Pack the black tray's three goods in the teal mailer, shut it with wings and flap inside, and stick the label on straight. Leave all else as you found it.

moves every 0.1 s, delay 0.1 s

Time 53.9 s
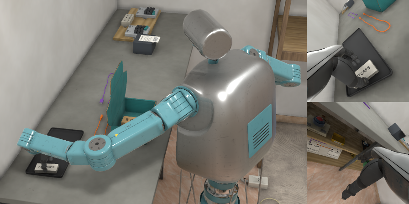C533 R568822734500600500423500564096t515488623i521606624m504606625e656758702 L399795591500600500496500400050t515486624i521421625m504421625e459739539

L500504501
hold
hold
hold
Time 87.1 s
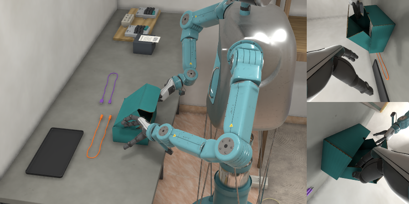C533 R492776685403521516484502401000t514540623i520552623m504553624e547717758 L473769603420559509510529405096t515508624i521398625m505397625e564725526

L475482534506487477500
L483479543505486476500
L491480546503486475500
L496481546501485475500
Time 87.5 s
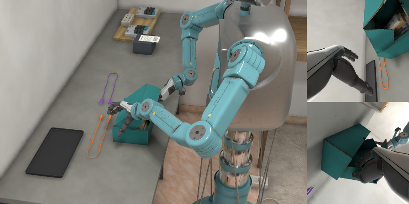C533 R493776685403520516484502401000t514540623i520552623m505553624e547718758 L464762620447585500542526413096t515508624i521398625m505397625e536720537

L501482545500483476500
Rm500499500 L506483542499482477500e464500551
L512486539498482478500
L519490534498481479500
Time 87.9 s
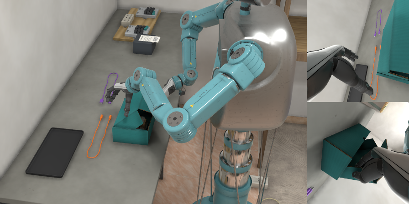C533 R492776685403521516484502401000t514540623i520552623m505554625e547717758 L468755638481598490569506428096t515508624i521398625m505397625e520721559

L525493528498479479500
L529496523497479480500
L530498521497479481500
L528503517497479482500e495499530
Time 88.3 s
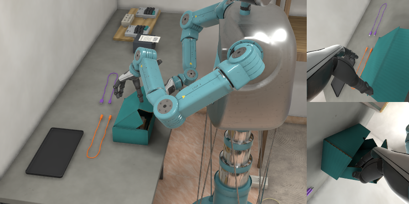C533 R493776685403521516484502401000t514540623i520552623m505554625e547717758 L481753649515598486586480453096t515508624i521398625m505397625e515722577

L522509513498481485500e494494520
L514516508499486489500e495493508
L506525504499493494500e499500501
L501524500e503505499
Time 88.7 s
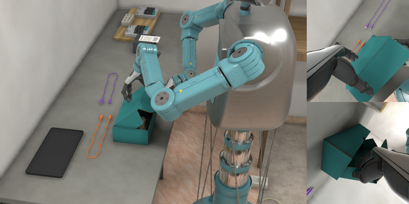C533 R493776685403521516484502401000t514540623i520552623m505554625e547717758 L489758653533594489589465471096t515508624i521398625m505397625e514720582

L499513499
R500501500
L501502500500500500500
hold
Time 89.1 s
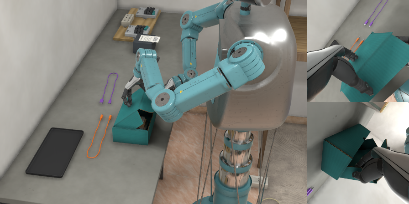C533 R493776685403521516484502401000t514540623i520552623m505554625e547717758 L488763653534594489589465472096t515508624i521398625m505397625e514721582

hold
R501500500t500510496i500490495m500499499 L500501499
Rt499500500i500499500m500499500
R502500500500500500500t500499500i500501500m500501500
Rt500498500i500501500m500502500
R501499500t500498500i500502500m500503500
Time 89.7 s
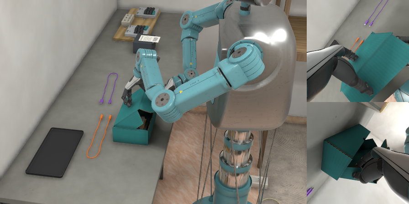C533 R493776685403521516485502401001t514538623i520554624m505554625e547718758 L488763653534594489589465472096t515508624i521398625m505397625e514721582

R504499499t500498500i500502500m500503500
R515496498t501491500i500511500m500510500
R527494496t501491501i501511501m500510500
R534493498t501492501
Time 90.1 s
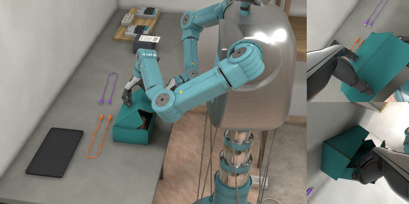C533 R496775685403521516484502401008t514535623i520557624m504559625e549718759 L488763653534594489589465472096t515508624i521398625m505397625e514721582

R533493502e521505510 Li500501500
R526495511i501502501e523500514
R518497518t501499500m500501500e519493515
R510499514
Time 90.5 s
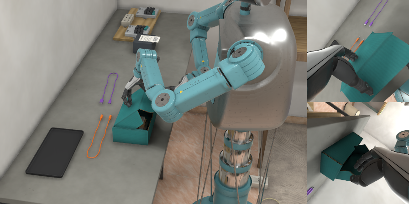C533 R509772687404521516484502401024t515527624i521566625m504567625e557719763 L488763653534594489589465472096t515508624i521397625m505397625e514721582

Rt500499500
Rt500499500 Li500503501
Li500504501
R500500503501500500500 L501501500500500500500t500496501i500507502m500504501
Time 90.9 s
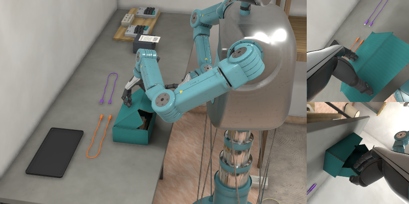C533 R512772690403521516485502401026t515527624i521567625m504567625e559718765 L488763653534594489589465472096t515508624i521398625m505397625e514721582

R502502516506499500500e514492512 L501502499501500502500t500491501i500510501m500509501
R504503532512498500500e523483519 L501503498502500505500t500488500i500512500m500513500
R505504544516497500500e527474523 L501505498503500510500t500492500i500509499m500511500
R505504551518496501500e532471522 L502508498504500514500t500504500i500510500m500512500
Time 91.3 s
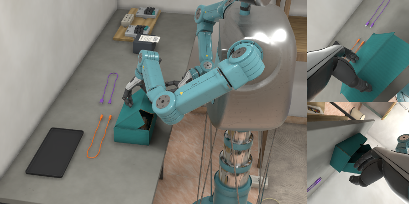C533 R513773699403519516486514402026t515526624i521567625m504567625e565714770 L488763653528596491591471471079t515501625i521407626m505407625e515722580

R505503554520496501500 L503511497506500518500t500496501i500501501m500501500
R505502554520496500500 L503512497507499520500t500493501i500500501
R505501554520496500500 L501510498505500516500t499490500i500499500m500497500
R506500554520497501500 L499506499503500511500t499493500
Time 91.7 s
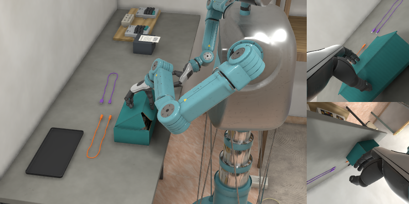C533 R515774722402513514492542410026t515526624i521567625m504567625e578701778 L489768652503600499595497470074t516500625i521410626m505410625e520727573

R505499544516498501500 L498504500502500507500
R502500522508499500500 Lt499495500i500501500m500501500
Lt500495500i500502500m500501500
Lt500495500m500502500
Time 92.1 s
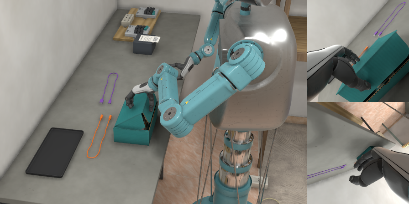C533 R517774737401510514495558419026t515526624i521567625m504567625e588692781 L488769652495600502595506470070t515496625i521412626m505411625e522729571

R500500500500500500500 L500500500500500500500t500495500i500503500
Lm500502500
R500500503501500500500 Li500503500m500502500
R501499516506499500500 L498501501501500502500t501495500i500504500
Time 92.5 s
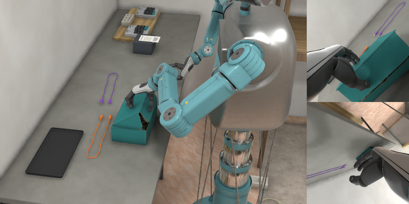C533 R517774737401510514495558419026t515526624i521567625m504567625e588692781 L488769652495600502595505470067t515495625i521412626m505413626e522729571

R502499532511498501500 L497502501502500505500m500502500
R505499544516497501500 L497503501502500506500t501494500m500502500
R507499551519497500500 L498504501502500506500t500494500i500504500m500502500
R508499554520497500500 L497504500502500507500t501494500m500503500
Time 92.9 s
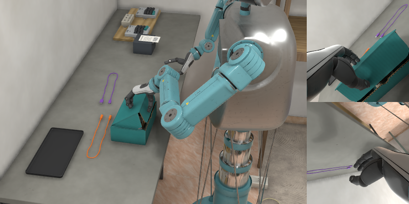C533 R518773751401507512497572431026t515526624i521567625m504567625e593688781 L487769653488599504595512470063t515493625i521415626m505415626e523730570

R508499554520496500500 L497503500502500506500t501494500i500503500
R508499554520496501500 L498503501501500504500t501493500i500503500m500503500
R508499554520497501500 L499502501501500503500i499504500m500503500
R508500555520497500500 L500502500t501494500
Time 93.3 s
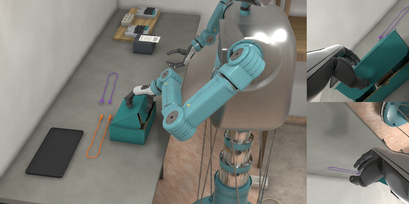C533 R522772778400503507500591459026t515526624i521567625m504567625e599682781 L486770653481598506593520470057t515490625i521418626m505418626e525732569

R508500554520497500500 L500502500
R508499554519497501500 L500502500500500501500
R508499553519497501500 L500502500500500502500t501493499i500504499m499503499
R507500546517497500500 Lt501495500i500503500
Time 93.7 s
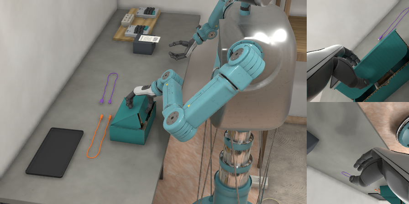C533 R525772798400500502500599483026t515526624i521567625m504567625e599682781 L486770653479598507593522470056t515489624i521418626m505418626e525732569

R506500537514498500500 Lt501497500i500502500m500502500
R503500521508499500500 Lt501499500i500501500m500501500
hold
Lt501499500
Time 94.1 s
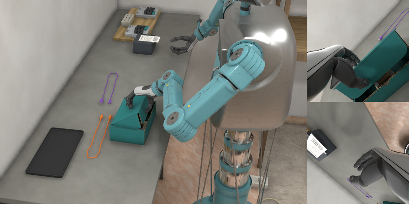C533 R527772811400500499500600500026t515526624i521567625m504567625e597684781 L486770653478597507593523470056t515490624i521418626m504419625e525732569

Li501500500m500500499
Lt500499500
R500500500 Lt500497500i500501500
L499502501501501502500t501492500i500504500m500502500
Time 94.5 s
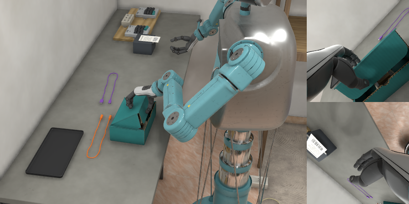C533 R527772811400500499500600500026t515526624i521567625m504567625e597684781 L486770653478597507593523470057t515491624i521418625m504419625e525732569

L499502501502503504500
L500503500502503505500i500505500
L501503500502502506500
R500500500 L501505500502501506500t500495500m500502500
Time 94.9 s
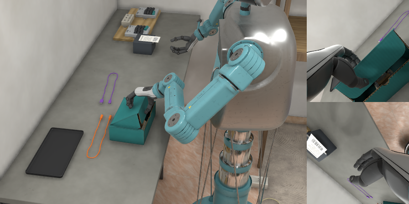C533 R527772811400500499500600500026t515526624i521567625m504567625e597684781 L486771653472595510590530468052t515487624i521420626m504421625e527733566

L502506500502501505500
L503507499502501505500
L503508499502500505500t500493499i500505499m500502500
L503507499502500505500m500503500
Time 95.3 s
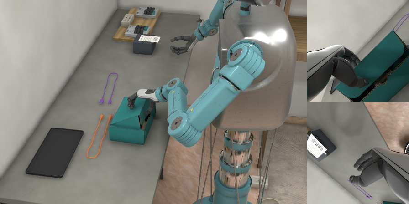C533 R527772811400500499500600500026t515526624i521567625m504567625e597684781 L487773653465593513587537468051t515487624i521420626m504421625e530735565

L503507500502500504500
L502508500t500495500e502502499
L502507500500500501500e501500499
L501505500500500501500i500504500
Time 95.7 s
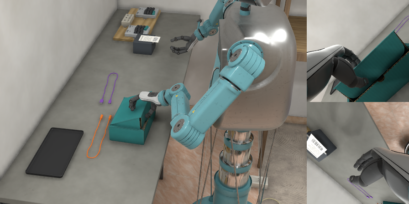C533 R527772811400500499500600500026t515526624i521567625m504567625e597684781 L488775653460591514585542469050t515486624i521421625m504421625e531736564

Li500503500
Lt500495500
L500502500m500502500
L500502500499500498500t500497500i500502500
L501502499497500492500t500499500i500501500m500501500
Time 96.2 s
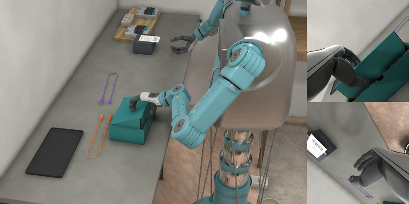C533 R527772811400500499500600500026t515526624i521567625m504567625e597684781 L488775653460590515585543469050t515487625i521421625m504421625e532737564

L502502499495500485500t500500499i500499500m500499500
L502502499493500482500t500501500i500499500
L503503499493501482500t500501500i500498500m500499500
L504503499495501486500t500503500i500498500m500499500
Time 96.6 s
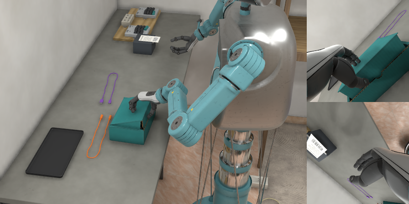C533 R527772811400500500500600500026t515526624i521567625m504567625e597684781 L489776652479597508591522466055t515488624i521419625m504418625e527733567

L504504499496500489500t500505500i500495500m500496500e492494505
L504504499496500490500t500510500i500488500m500490500e492495505
L504504499497500491500t500510500i500486500m500488500e495496505
L503504499498500493500m500489500
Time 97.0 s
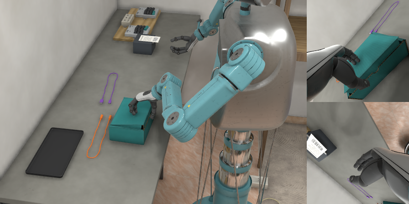C533 R527772811400500499500600500026t515526624i521567625m504567625e597684781 L492777651494600502593506465066t515493624i521413625m504412625e525732568

L502504499498500495500i500498500m501492500
L502505499498500495500i500502500
L501505500498500495500
L500504500
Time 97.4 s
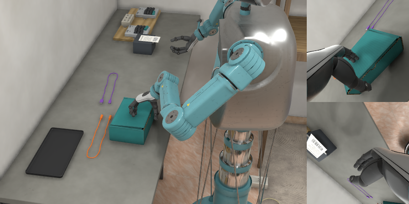C533 R527772811400500499500600500026t515526624i521567625m504567625e597684781 L493779651502600499594497465082t515500624i521405625m504402625e524731569

L500503500m500501500
L500503500m500502501
L500504500m500503501
Lm500504501
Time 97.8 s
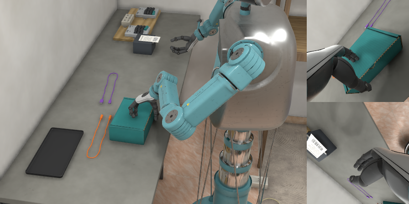C533 R527772811400500499500600500026t515526624i521567625m504567625e597684781 L493780651504600498594495465082t515501624i521406625m504401625e524731570

Lm500505501
Lm500505501
Lm500506501
L501501500t500497500i500502500m500504500
L500491499500505499500t500491500i500508500m500509500
L496481499500511500500t500488500i500512500m500512500
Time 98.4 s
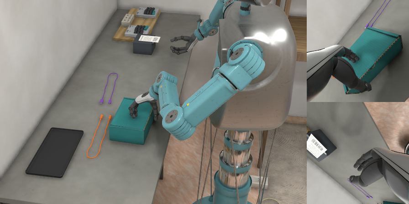C533 R527772811400500499500600500026t515526624i521567625m504567625e597684781 L494780651505600498593495464078t515499624i521407625m504405625e524731570

L487481497501519501500t500488500i500512500m500512500
L481488495501527500500t500489500i500512500m500512500
L478493494501531500500t500490500i500512500m500512500
L477495494501531500500t500491500i500511500m500512500
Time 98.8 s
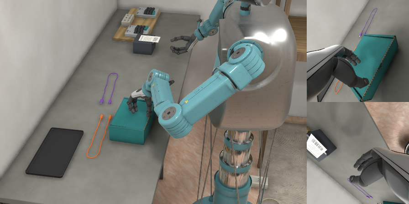C533 R527772811400500499500600500026t515526624i521567625m504567625e597684781 L488773649503600497577496436049t515485624i521422626m504420625e520724564

L477495493502531500500t500492500i500506500m500505500
L477495493502531500500t500498500i500503500m500505500
L476495493501531501500t500497500
L477495494501531501500i500503500m500502500
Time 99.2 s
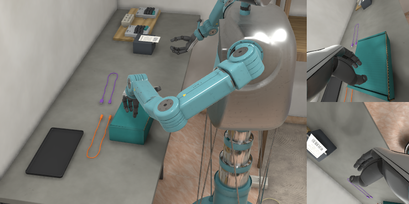C533 R527772811400500499500600500026t515526624i521567625m504567625e597684781 L476771646501600498535497406033t515478624i521430626m504429625e515713560

L477495494501532500500t500493499i500505499m500503500
L478495494501531500500t500499500i500501500m500501500
L480495495502528500500i500498500
L484496496502524501500
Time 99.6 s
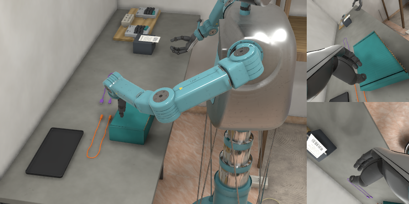C533 R527772811400500500500600500026t515526624i521567625m504567625e597684781 L467769643501600499491499400028t515475624i521433625m504431625e510710570

L491498498501514501500
L497500499
L500500499499501500500
hold
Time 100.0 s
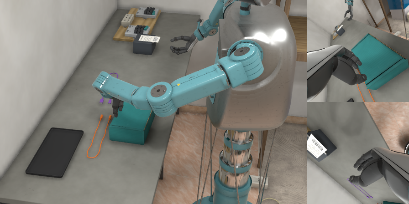C533 R527772811400500499500600500026t515526624i521567625m504567625e597684781 L465768643500600500479500402029t515476624i521431625m504431625e509710575

hold
B500499500
B501492500
B504478501
B506463502
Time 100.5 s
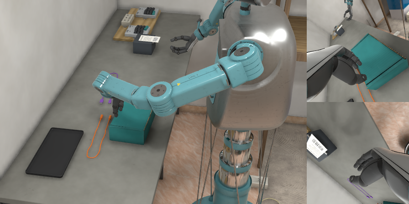C533 R527771811400500499500600500026t515526624i521567625m504567625e597684782 L465768643500600500478500402030t515476624i521431625m504431625e509710576

B508452502
B508446502
B508446502
B508452502
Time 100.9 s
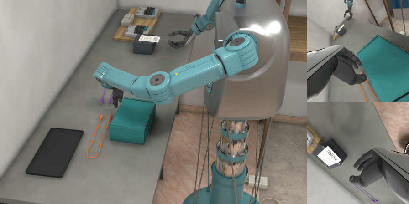C533 R525772835400500499500600500026t515526624i521567625m504567625e594684808 L463768666500600500479500402030t515476624i521431625m504431625e508710601

B507462502
B504475502
B501490501
hold
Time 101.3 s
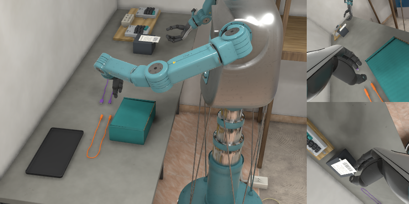C533 R522773849400501498501600499026t515526624i521567625m504567625e592684820 L461768681500600499480499402030t515476624i521431625m504431625e507709613

hold
hold
hold
hold
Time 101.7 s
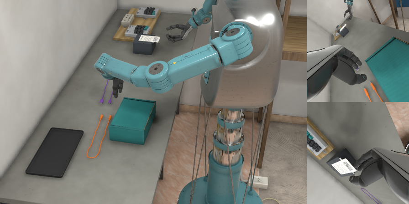C533 R522772848400500498500600500026t515526624i521567625m504567625e592684820 L462768680500600500480500402030t515476624i521431625m504431625e507709613

hold
hold
hold
R495508500
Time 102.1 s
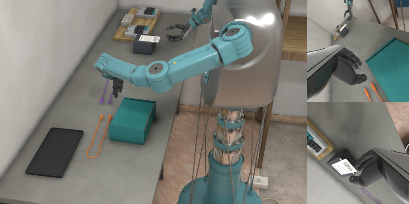C533 R522772849400500498500600500026t515526624i521567625m504567625e592684820 L462768680500600500480500402030t515476624i521431625m504431625e507710613

R490516499
R487520499
R486519500
R485517500
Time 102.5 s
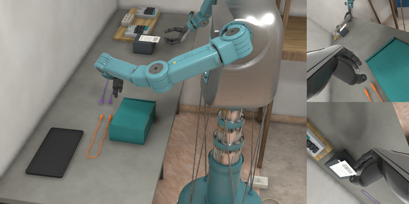C533 R519777849400500498500600500026t515526624i521567625m504567625e587689820 L462768680500600500480500402030t515476624i521431625m504431625e507710613

R484514501500501500500
R481508503
R481503504
R487500503
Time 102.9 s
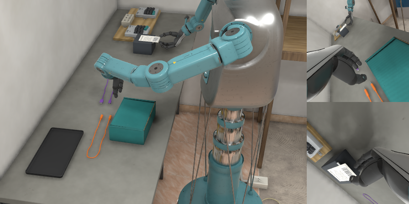C533 R512783849400500498500600500026t515526624i521567625m504567625e581696819 L462768680500600500480500402030t515476624i521431625m504431625e507710613

hold
hold
hold
Rt500504500i500495500m500496500
hold
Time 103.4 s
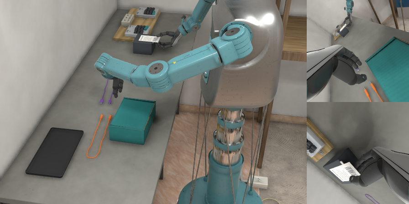C533 R509783850400500499500600500026t515526624i521567625m504567625e579697819 L462768680500600500480500402030t515476624i521431625m504431625e507710613

Rt500504500i500494500m500496500
Rt500504500i500494500m500496500
Ri500494500m500496500
Rt500503500i500494500m500496500
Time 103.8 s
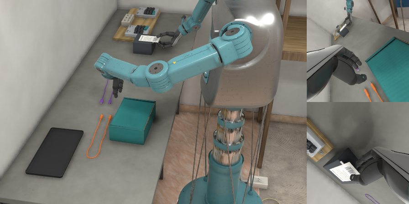C533 R509783850400500499500600500015t515531624i521560626m504562625e579697819 L462768680500600500480500402030t515476624i521431625m504431625e507710613

Rt500504500i500494500m500496500
Rt500504500i500494500m500496500
Rt500504500i500495499m500496500
Rt500504500m500495500
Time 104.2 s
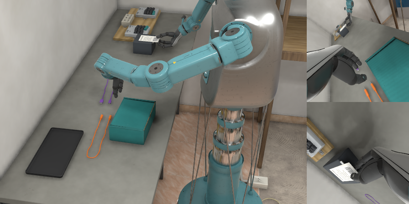C533 R509783850400500499500600500005t515536624i522553626m505557625e579697819 L462768680500600500480500402030t515476624i521431625m504431625e507710613

Rt500504500m500495500
Rt500501500m500495500
Rt500505498i499496498m500500499
Rt501516493i498489495m500497497
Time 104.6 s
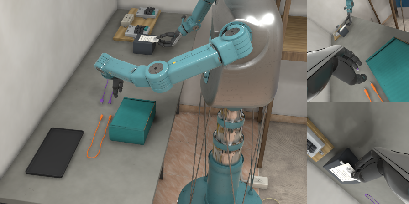C533 R509783850400500499500600500000t515538625i522552625m505552625e579697819 L462768680500600500480500402030t515476624i521431625m504431625e507710613

Rt503526488i498482492m500494496
Rt503526488i498481491m500493496
hold
Ri499481491m501493496
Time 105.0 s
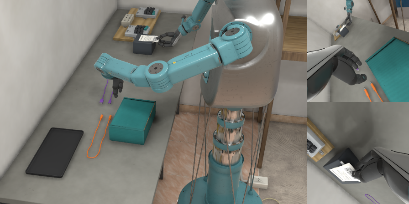C533 R508783850400500499500600500000t515541623i520550625m504551624e579697819 L462768680500600500480500402030t515476624i521431625m504431625e507710613

Ri498482491
hold
hold
hold
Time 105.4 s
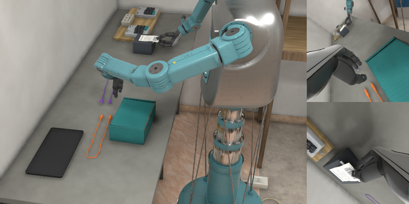C533 R508783850400500499500600500000t515541623i521550625m505551624e579697819 L462768680500600500480500402030t515476624i521431625m504431625e507710613

hold
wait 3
R504492499
R508478498
R508472495
